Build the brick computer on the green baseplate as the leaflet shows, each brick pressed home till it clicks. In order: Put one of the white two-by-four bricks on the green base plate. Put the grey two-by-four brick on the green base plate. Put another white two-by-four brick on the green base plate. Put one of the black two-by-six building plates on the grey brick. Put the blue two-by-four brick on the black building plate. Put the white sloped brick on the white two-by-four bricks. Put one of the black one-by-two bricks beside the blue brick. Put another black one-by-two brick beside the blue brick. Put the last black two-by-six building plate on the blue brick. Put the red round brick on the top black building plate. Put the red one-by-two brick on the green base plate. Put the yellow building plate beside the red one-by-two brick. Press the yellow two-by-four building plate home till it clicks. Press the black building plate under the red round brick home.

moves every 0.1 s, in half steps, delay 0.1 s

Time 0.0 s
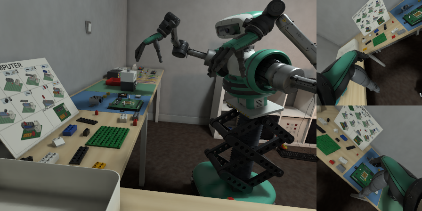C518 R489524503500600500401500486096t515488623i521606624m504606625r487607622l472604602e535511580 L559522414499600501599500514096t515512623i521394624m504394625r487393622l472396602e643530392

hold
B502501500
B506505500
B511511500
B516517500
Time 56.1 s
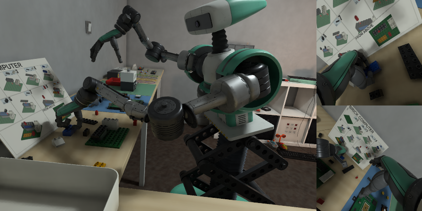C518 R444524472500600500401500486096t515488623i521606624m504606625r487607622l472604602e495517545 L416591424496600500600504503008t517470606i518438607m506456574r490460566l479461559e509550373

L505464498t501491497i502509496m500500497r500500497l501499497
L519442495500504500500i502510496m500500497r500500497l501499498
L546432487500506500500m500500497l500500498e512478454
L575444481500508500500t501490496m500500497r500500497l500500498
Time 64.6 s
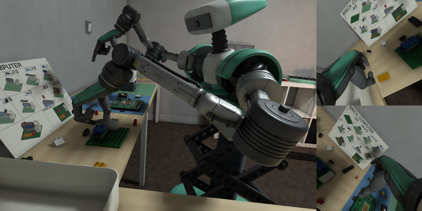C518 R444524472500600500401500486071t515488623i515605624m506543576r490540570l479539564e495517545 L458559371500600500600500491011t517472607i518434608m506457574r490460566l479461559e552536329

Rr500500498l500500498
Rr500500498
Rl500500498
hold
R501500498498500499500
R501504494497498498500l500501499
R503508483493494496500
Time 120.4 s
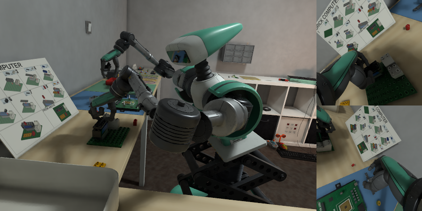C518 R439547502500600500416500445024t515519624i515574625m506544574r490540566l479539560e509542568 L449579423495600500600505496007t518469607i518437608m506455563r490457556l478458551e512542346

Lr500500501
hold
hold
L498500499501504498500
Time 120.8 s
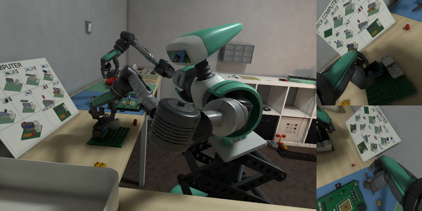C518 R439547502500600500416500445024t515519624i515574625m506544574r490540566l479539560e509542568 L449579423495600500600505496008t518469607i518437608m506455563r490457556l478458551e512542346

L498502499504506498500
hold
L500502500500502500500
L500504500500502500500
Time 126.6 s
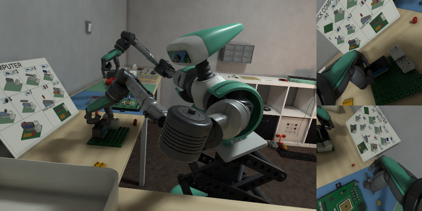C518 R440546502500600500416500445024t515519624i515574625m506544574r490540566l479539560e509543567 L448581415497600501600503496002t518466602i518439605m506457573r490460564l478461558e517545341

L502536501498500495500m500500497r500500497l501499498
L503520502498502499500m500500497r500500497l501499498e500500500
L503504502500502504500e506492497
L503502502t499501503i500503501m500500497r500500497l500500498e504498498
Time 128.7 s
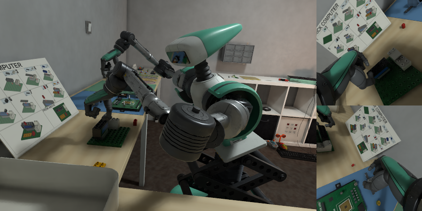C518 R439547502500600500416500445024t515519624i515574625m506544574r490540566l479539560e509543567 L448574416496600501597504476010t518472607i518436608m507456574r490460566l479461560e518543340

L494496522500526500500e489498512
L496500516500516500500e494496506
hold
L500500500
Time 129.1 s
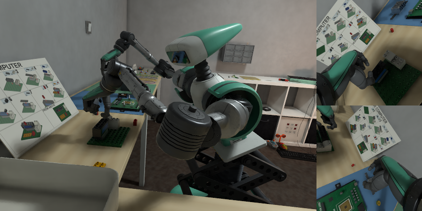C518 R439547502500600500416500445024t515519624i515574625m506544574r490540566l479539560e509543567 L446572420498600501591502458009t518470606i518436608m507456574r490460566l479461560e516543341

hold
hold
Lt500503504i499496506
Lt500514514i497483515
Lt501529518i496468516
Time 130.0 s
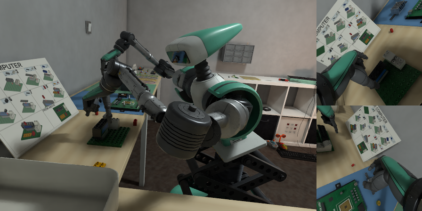C518 R439547502500600500416500445024t515519624i515574625m506544574r490540566l479539560e509543567 L446572420498600501591502458066t517508625i515396624m507456574r490460566l479461560e516543341

Li500499500
hold
hold
R497500521 L494490522500504500500t500493501i500503501
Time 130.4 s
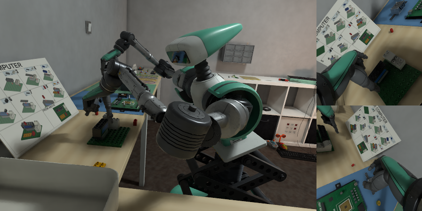C518 R439547502500600500416500445024t515519624i515574625m506544574r490540566l479539560e509543567 L446572420498600501591502458071t515512623i515394624m507456574r490460566l479461560e516543341

R495500541 L488482549500508500500t500487502i500508502
R493500549500500500500 L481486579498512499500t500484501i500511501
R492498542 L473494595498516499500t500488500i500513501
R495498525 L471500603500520500500t500490500i500511500e444490579
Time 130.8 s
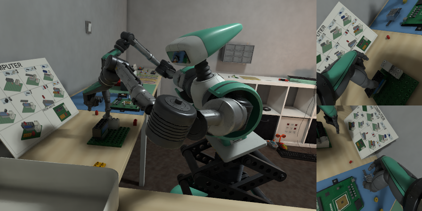C518 R438547510500600500416500445024t515519624i515574625m506544574r490540566l479539560e511544569 L443570432499600500588501452052t515497625i515405626m507456574r490460566l479461560e510542348

L472500606500522500500t500489500i500512500e451490582
L472500606500522500500t500486500i500511500e454496589
L472500606502524501500t500488500i500511500e459500592
L472506606501524498500t500491500i500512500e466504596
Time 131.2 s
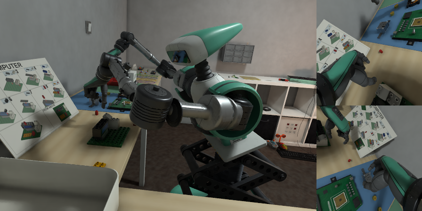C518 R438547512500600500416500445024t515519624i515574625m506544574r490540566l479539560e512544570 L436570454499600500579500439030t515483625i515419626m507456574r490460566l479461560e498540366

R500500500 L471512603500522500500t500496500e473508600
L474530594502520501500t500492498i501510498m500500499r500500499l500500499e481516590
L479546578502516501500t500500499i500502500m499500500r500501500l500501500
L486552549502510501500t500498499i500504499r500501500
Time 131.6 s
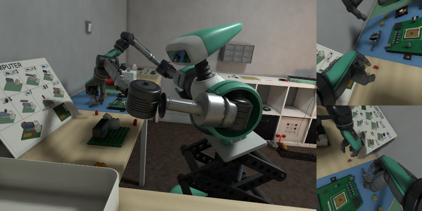C518 R438547512500600500416500445024t515519624i515574625m506544574r490540566l479539560e512544570 L430575475501600499568499427015t515475624i516432625m507456574r490460566l479461559e492542387

L493548521502506501500t501486497i502515496m500500498r500500498l500500498
L498528503t500501501i500501500m500500501r500499500l500499500
L500510500t500498500i500502500m500500501
L500500500t499507502i498492503l500500501
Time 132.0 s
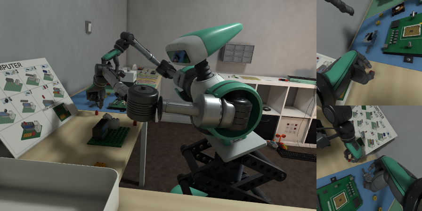C518 R438547512500600500416500445024t515519624i515574625m506544574r490540566l479539560e512544570 L428583479500600500565500424008t516470623i516438624m506457573r490460565l478461559e491547393

Li499496501r500500501
hold
L492500493t500501500
L486502488
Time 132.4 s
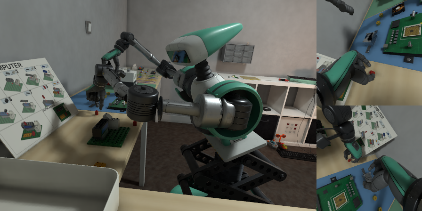C518 R438547512500600500416500445024t515519624i515574625m506544574r490540566l479539560e512544570 L428583479500600500565500424014t515474624i515433625m506456574r490460566l478461559e491547393

L486512488500502500500
L492522493
L497526498
L498522499
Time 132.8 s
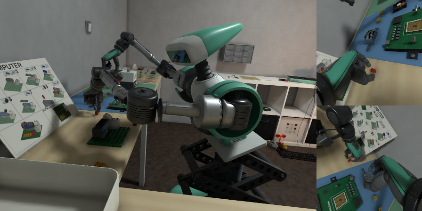C518 R438547512500600500416500445024t515519624i515574625m506544574r490540566l479539560e512544570 L426586477500600500565500424015t515474624i515433625m506456574r490460566l478461559e491549393

L500514500
hold
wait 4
L500496500
hold
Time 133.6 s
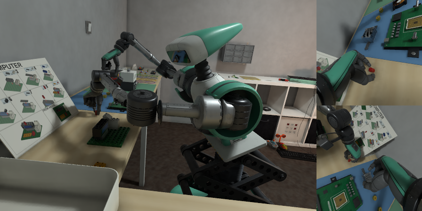C518 R438547512500600500416500445024t515519624i515574625m506544574r490540566l479539560e512544570 L425589477500600500565500424015t515474624i515433625m506456574r490460566l478461559e491550393

hold
hold
Lt500495500i500504500
hold
Li500504500
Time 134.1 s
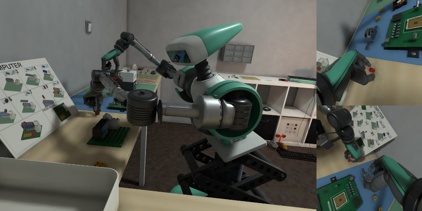C518 R438547512500600500416500445024t515519624i515574625m506544574r490540566l479539560e512544570 L425589477500600500565500424013t515474624i515433625m506456574r490460566l478461559e491550393

Lt500496500i500505500
Li500505500
Lt500496500i500505500
Lt500498500i500501500
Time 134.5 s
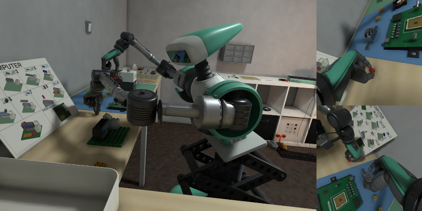C518 R438547512500600500416500445024t515519624i515574625m506544574r490540566l479539560e512544570 L425589477500600500565500424005t515468624i515439626m506456574r490460566l478461559e491550393

Lt501487496i502513495m500500499r500500499l501500499
Lt503473489i505527488m500500497r500500497l501500497
Lt505463481i508535480
L501486498m500500497r500500497
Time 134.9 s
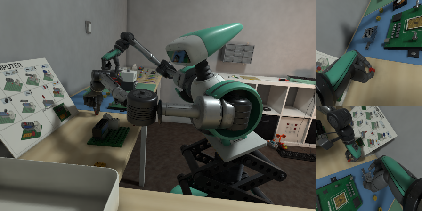C518 R438547512500600500416500445024t515519624i515574625m506544574r490540566l479539560e512544570 L425589477500600500565500424002t515466624i516442625m506456572r490460564l479461558e491550393

L502460497500504500500i507535480m500500497r500500497l501500498
L507438483500508500500m500500497l501499498e501470487
L516426463500514500500m500500497r500500497l501499498e503466467
L523428439500518500500m500500497r500500497l500500498
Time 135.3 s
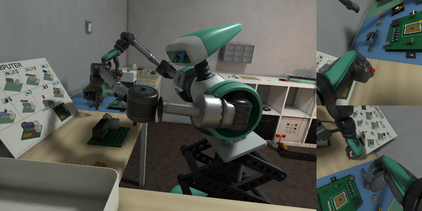C518 R438547512500600500416500445024t515519624i515574625m506544574r490540566l479539560e512544570 L426579475500600500562500421001t515465624i516441625m506456569r490460561l479460555e491547392

L531440421500522500500
L535462410500524500500m500500497r500499497l500500498
L536478403500524500500
L538488400498524499500m500500497e529512417
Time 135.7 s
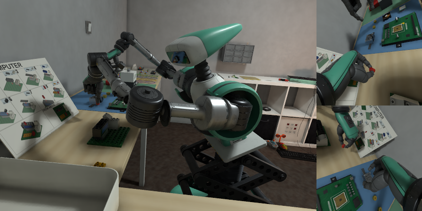C518 R438547512500600500416500445024t515519624i515574625m506544574r490540566l479539560e512544570 L433568459499600500548501413001t515465624i516441625m506456566r491459558l479460553e493544377

L538494400498526499500m500499498r499499499l500499499e534514420
L538498400501526498500e535516426
L538504400499524497500
L537502402499522497500m500500499r500499499l500499499
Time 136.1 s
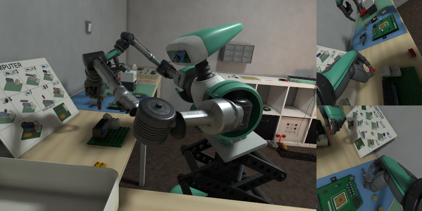C518 R438547512500600500416500445024t515519624i515574625m506544574r490540566l479539560e512544570 L442567438499600501532501405001t515465624i516441625m506455563r490458557l479459552e501548360

L537502406499520497500
L532510424498514499500
L521520447498510499500
L511522472
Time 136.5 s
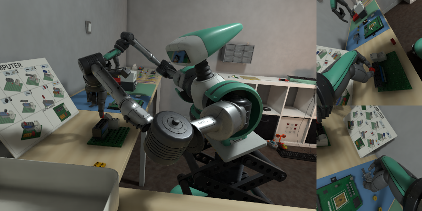C518 R438547512500600500416500445024t515519624i515574625m506544574r490540566l479539560e512544570 L449569420499600500520500402001t515465624i516441625m506455563r490458556l478458551e509552348

hold
L501502498
hold
hold
L499504497503500499500
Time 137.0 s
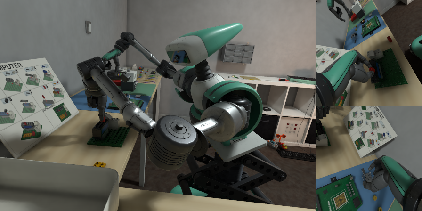C518 R438547512500600500416500445024t515519624i515574625m506544574r490540566l479539560e512544570 L450571418500600500519500402001t515465624i516441625m506455563r490458556l478458551e511553346

L499506497505500498500
L498508499505500498500e506500494
L500506500e502498497
L500506500
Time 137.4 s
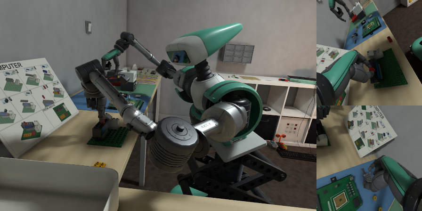C518 R438547512500600500416500445024t515519624i515574625m506544574r490540566l479539560e512544570 L450572418501600503519503402001t515465624i516441625m506455563r490458556l478458551e512554345

L502506501
L500504500
hold
hold
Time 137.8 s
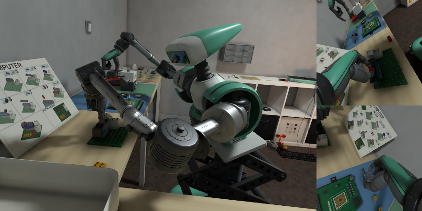C518 R438547512500600500416500445024t515519624i515574625m506544574r490540566l479539560e512544570 L450574418501600503519503402001t515465624i516441625m506455563r490458556l478458551e512555345

hold
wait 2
L503502499
hold
hold
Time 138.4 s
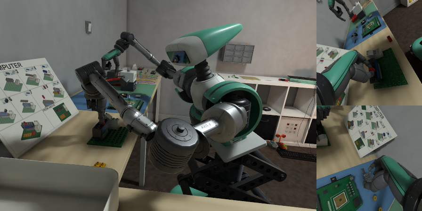C518 R438547512500600500416500445024t515519624i515574625m506544574r490540566l479539560e512544570 L450574418501600503519503402001t515465624i516441625m506455563r490458556l478458551e512555345

hold
L500508500
L501514498
L503518499
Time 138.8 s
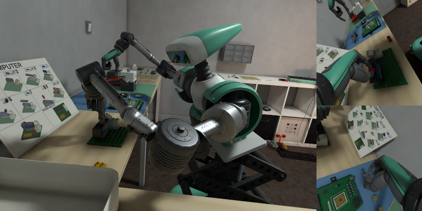C518 R438547512500600500416500445024t515519624i515574625m506544574r490540566l479539560e512544570 L450574418500600503519503402001t515465624i516441625m506455563r490458556l478458551e512555344

L503518499
L500518500
hold
L500512500
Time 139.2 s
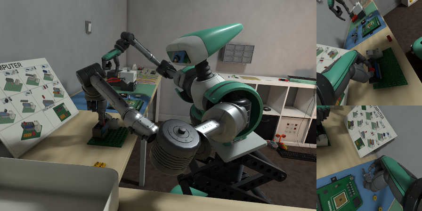C518 R438547512500600500416500445024t515519624i515574625m506544574r490540566l479539560e512544570 L450575418500600503519503402001t515465623i516441625m506455563r490458556l478458551e513555344

L501506498
hold
hold
hold
Lt503482493i503519492
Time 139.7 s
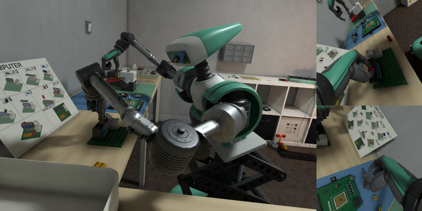C518 R438547512500600500416500445024t515519624i515574625m506544574r490540566l479539560e512544570 L450575418500600503519503402001t515465623i516441625m506455563r490458556l478458551e513555344

Lt500501500i500501500
Li500499500
Lt500501500i500499500
Lt500501500i500499500
Lt500502500i500498500
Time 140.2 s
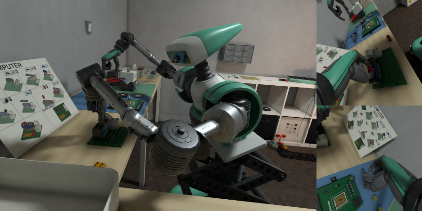C518 R438547512500600500416500445024t515519624i515574625m506544574r490540566l479539560e512544570 L450575418500600503519503402005t515467624i516439625m506455563r490458556l478458551e513556344

Lt501506500i500494500m500501504r500500503l500501503
Li500493500r500501504
Lt500504501i499493500m500501508r500503504l501502506
Li499494500m500500505r500501505
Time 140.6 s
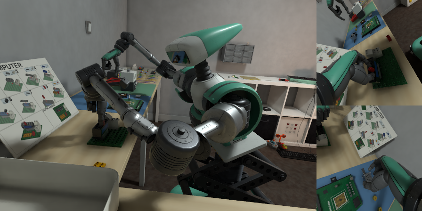C518 R438547512500600500416500445024t515519624i515574625m506544574r490540566l479539560e512544570 L450575417501600503519503402011t515472624i516435625m506456566r490458559l478459553e513556344

L501488503i499495500m500500503l500500503
L501466503i499499500m500500502r500500504l500500502
L513460517500502500500i500503501m500500502r500500502l500500502
L538476547500504500500m500500502r500500502
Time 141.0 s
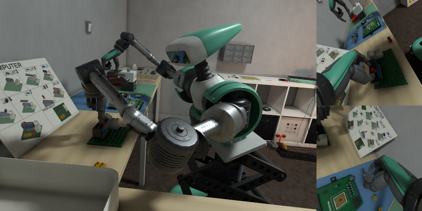C518 R438547512500600500416500445024t515519624i515574625m506544574r490540566l479539560e512544570 L451571418501600503519503402015t515473625i515430625m506457571r490460564l478460558e512554345

L554492570499508502500i500503500m500500502r500500502e490490510
L561498578499510502500m500500502
L561500578498510499500m500500502
L561500578498510499500
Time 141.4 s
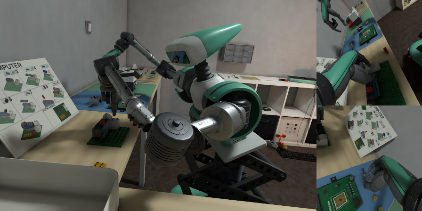C518 R438547512500600500416500445024t515519624i515574625m506544574r490540566l479539560e512544570 L461569433500600502513502401013t515473625i515433625m506457573r490460566l478460559e510552347

L561506578499510502500
L562514577499510502500
L555528568500510500500e480500530
L545544558500510500500
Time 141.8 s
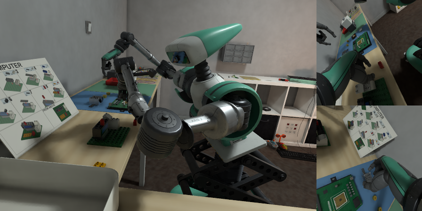C518 R438547512500600500416500445024t515519624i515574625m506544574r490540566l479539560e512544570 L474571450500600500505500400013t515473625i515433625m506457574r490460566l478460559e504552354

L532552541500508500500
L516550521
L506534506
L502514501
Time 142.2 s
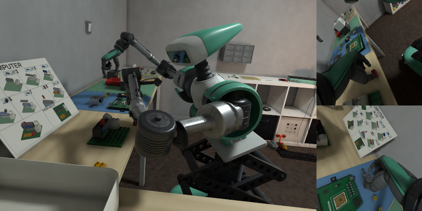C518 R438547512500600500416500445024t515519624i515574625m506544574r490540566l479539560e512544570 L479582458500600500501500400013t515473625i515433625m506457574r490460566l478460559e502555358

hold
hold
hold
L494502494t500505500i500495500
L487506490t500508500i500492500
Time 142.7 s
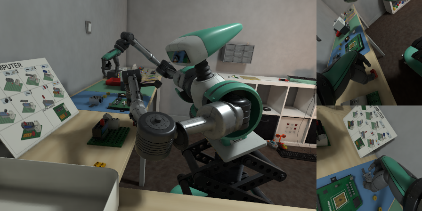C518 R438547512500600500416500445024t515519624i515574625m506544574r490540566l479539560e512544570 L479583458500600500501500400013t515473625i515433625m506457574r490460566l478460559e502556357

L488514493500498500500
L493522496
L497526498
L500522500
